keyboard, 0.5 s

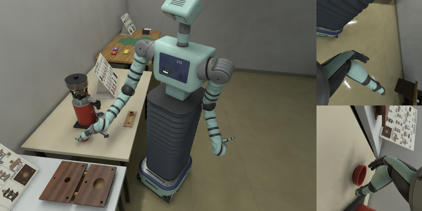R -448 878 755, -47 71 53, -74 1 -67, 70, tips 13 -2 104, 17 80 106, 4 81 105. L 546 893 787, 88 -7 46, 22 -82 -53, 81, tips 13 10 103, 18 -89 104, 3 -90 105. Base. Camera 1633, 3 62 79, 100 -5 0

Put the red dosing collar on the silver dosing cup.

R> a3 f18 w1
